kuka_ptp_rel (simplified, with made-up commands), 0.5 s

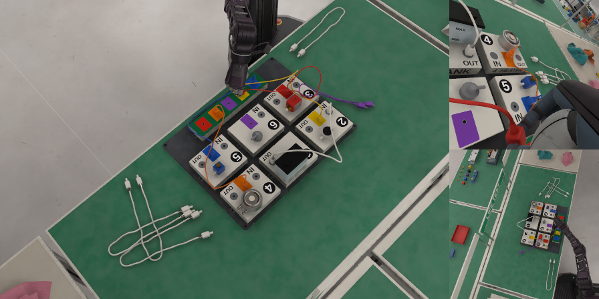R joints -24 54 70 75 28 -80 20, 169 -734 173, -4 0 -100, 23 -97 -1, 5, tips 12 26 104, 13 49 105, 6 38 53, -9 36 47, -18 35 43. Torso joints 734. Base. Camera 574 -1482 1486, -24 37 -90, 89 46 -5

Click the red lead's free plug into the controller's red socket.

PTP_REL {A1 -0.06, A2 -0.09, A3 0.05, A4 0.36, A5 -0.06, A6 -0.19, A7 0.12}
GRIP(0.0)
SET_base({forward -28.3, left -75.0, turn_left 0.07})
